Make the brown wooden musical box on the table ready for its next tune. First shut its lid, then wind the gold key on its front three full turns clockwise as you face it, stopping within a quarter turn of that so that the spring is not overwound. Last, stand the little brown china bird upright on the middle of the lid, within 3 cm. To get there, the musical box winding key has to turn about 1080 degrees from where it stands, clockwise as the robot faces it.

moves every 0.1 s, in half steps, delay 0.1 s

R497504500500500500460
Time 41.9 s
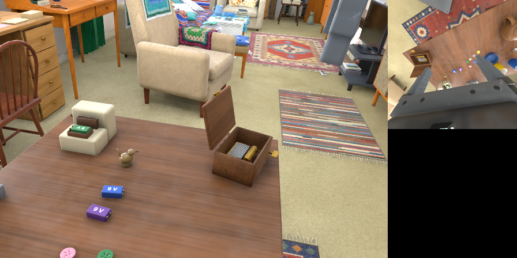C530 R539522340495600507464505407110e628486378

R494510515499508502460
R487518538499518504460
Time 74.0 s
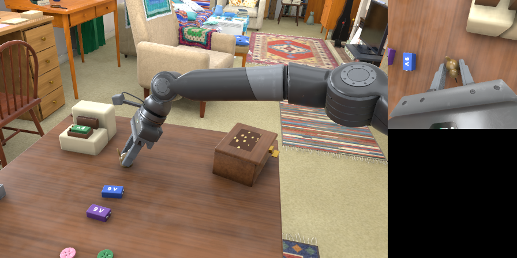C530 R461626421454588488474500597030e578558390

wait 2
R497502500500502500495
R502482501500506500500
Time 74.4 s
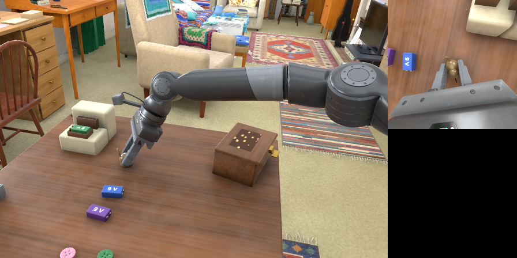C530 R461626421454588488474500597029e578558390

R509456501500512500500
R516428505500520500500
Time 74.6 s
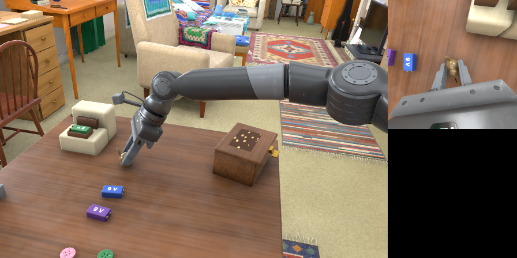C530 R461624421453588489476499597029e579556391

R524410505498524499500
R540404507500528497500
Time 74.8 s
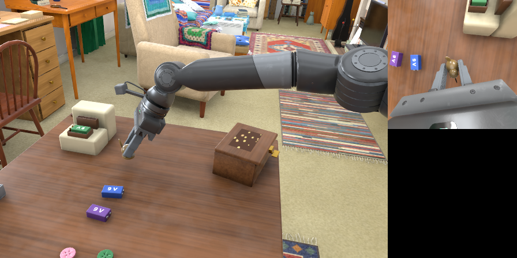C530 R463616421452588493484499599029e583548393

R555412506500532497500
R577432506498534499500
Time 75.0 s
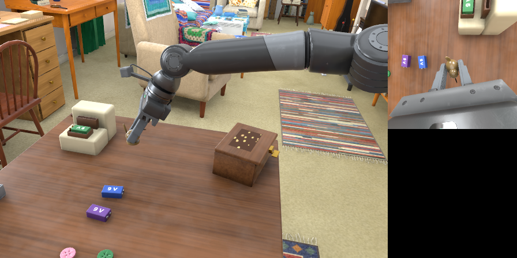C530 R467605422452588498494499600029e588538394

R595454509498534499500
R608478512498532499500
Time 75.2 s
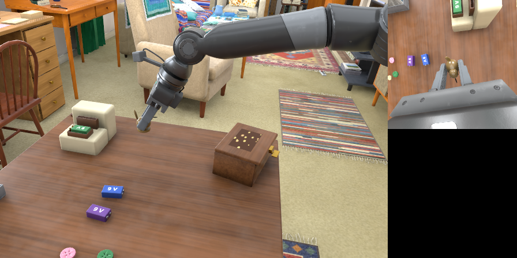C530 R475597423452588504507499600029e597525394

R610496508498530499500
R612504509498530499500e585412475
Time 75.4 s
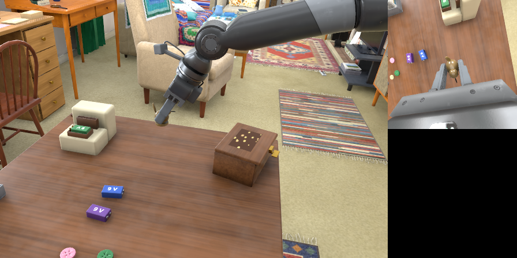C530 R487593424453588510520499598029e606514394

R612504509500528497500
R613504511500528497500
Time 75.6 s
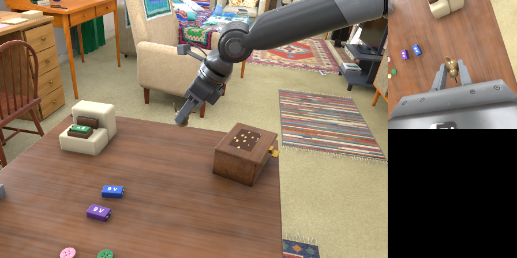C530 R499593425454588515531500595029e615505391

R613508511498528499500e575438468
R611510511500528500500e573448471
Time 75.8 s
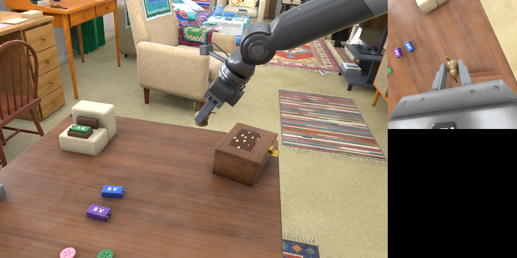C530 R512593426457588520541499591029e621497386

R606514510500526497500e569460476
R584524507500522497500e557478490
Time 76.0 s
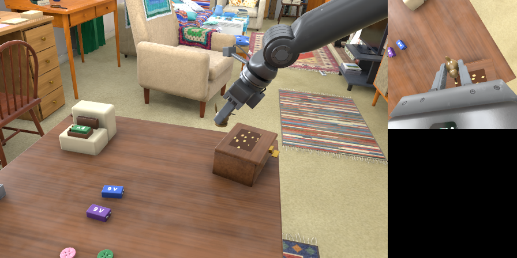C530 R524594427458588525550500587029e628491383

R558536505498518499500e544498505
R530542502e529512518
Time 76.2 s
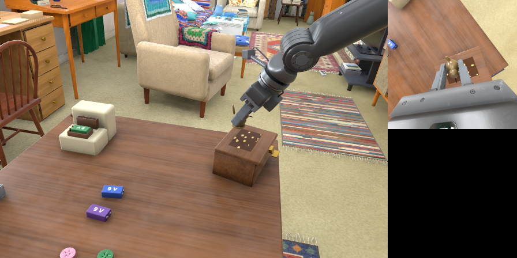C530 R535596428461588528557499582029e633488381

R513540502e522520524
R503526500e517516517
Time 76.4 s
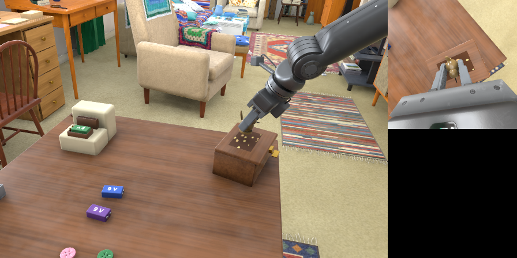C530 R539600428462588529561500579029e635489382

Re514506508
R497504500
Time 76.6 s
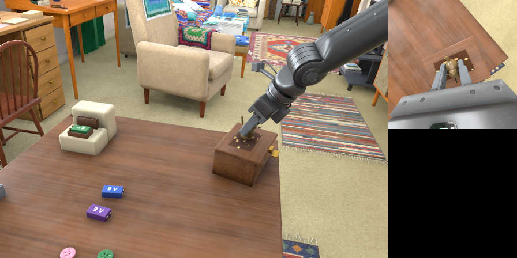C530 R539602428462588529561500579029e636491384

hold
hold
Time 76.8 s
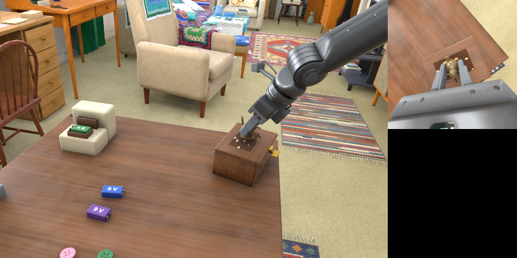C530 R539602428462588529561500580029e636491385

hold
R496506499
R496510499
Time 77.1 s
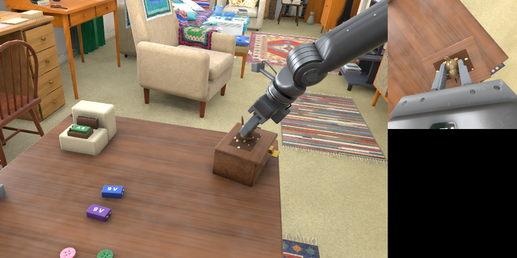C530 R539602428462588529561500580029e636491385

R497514500
R500514500e515508511
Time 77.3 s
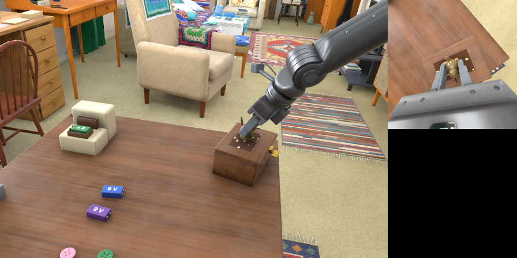C530 R539603428462588529561500580029e636491385

R500514500e519512514
R499514502e518514516
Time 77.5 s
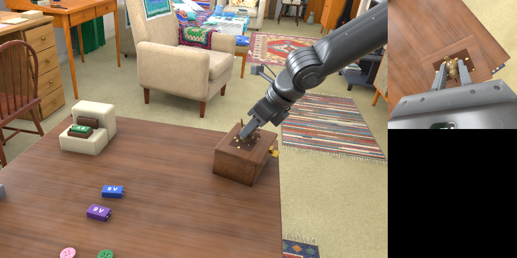C530 R539604428462588529561500580029e636492386

R497504500e510498500
hold
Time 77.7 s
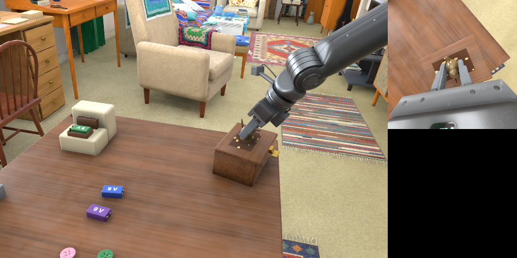C530 R539604428462588529561499580029e637493386

hold
hold
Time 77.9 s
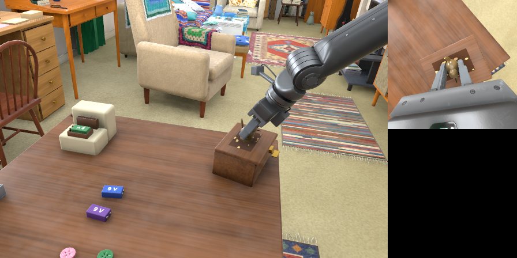C530 R539604428462588529561500580029e636492386

hold
hold
R497504500500500500521
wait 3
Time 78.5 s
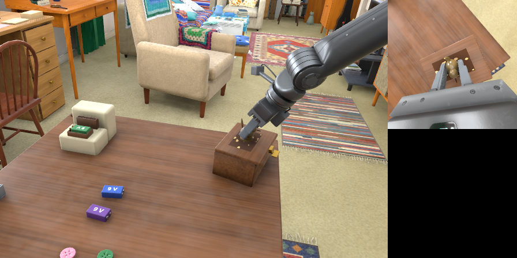C530 R539604428462588529561500580029e636492386

hold
hold
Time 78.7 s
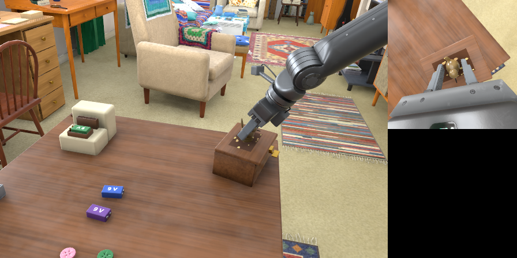C530 R539604428462588529561500580047e636492386

R498500499
R506482492
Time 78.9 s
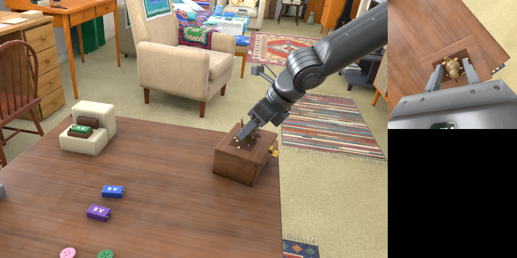C530 R539604428462588529561500580050e636492386

R515458486
R524434480
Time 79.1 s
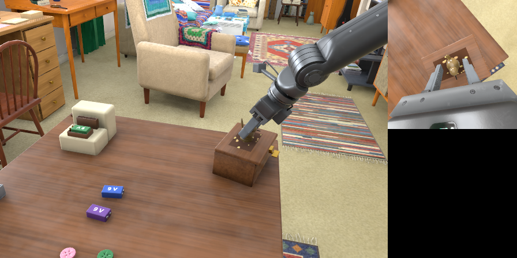C530 R540601427462588529561500580050e637491385

R528422476
R529418474501502498500
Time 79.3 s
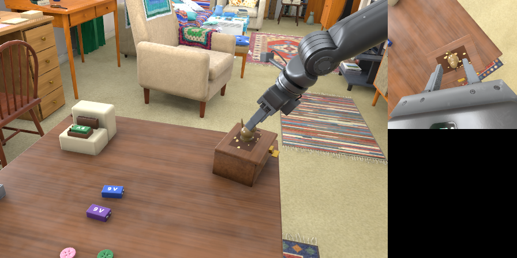C530 R544593425462588529561500579050e642487381

R528424476
R520440482498500499500
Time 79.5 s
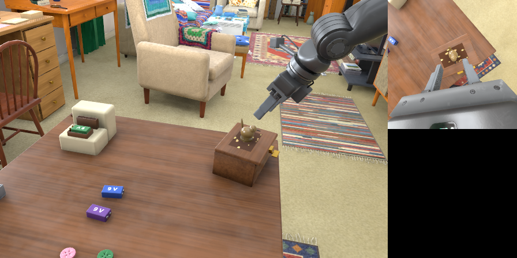C530 R547583422463588530561499579050e647482375

R513462489
R504484495
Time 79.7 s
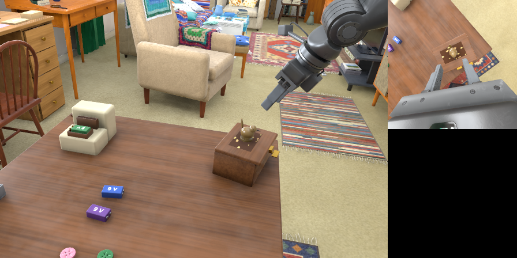C530 R549577421463588530561499579050e652479371

hold
R497504500
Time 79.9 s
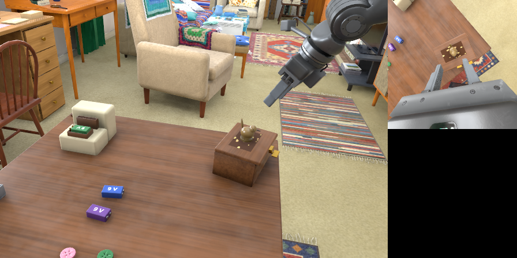C530 R550575420463588529561500579050e653478370

hold
hold
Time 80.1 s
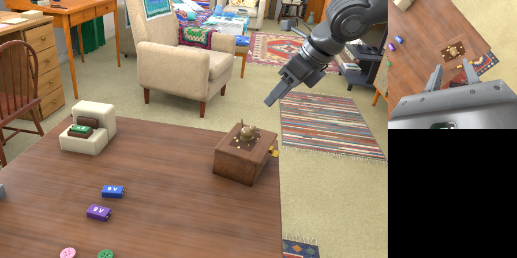C530 R550575420463588529561500579050e653478370

hold
hold
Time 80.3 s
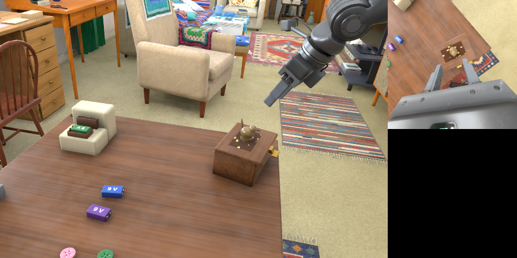C530 R550575420463588529561500579050e654478370

hold
hold
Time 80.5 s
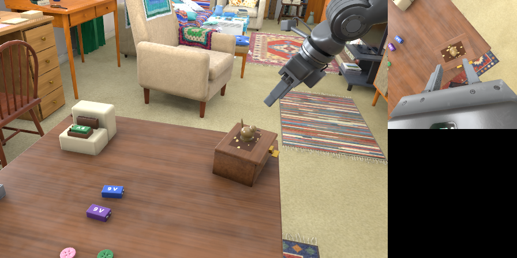C530 R550575420463588529561500579050e654478370

done
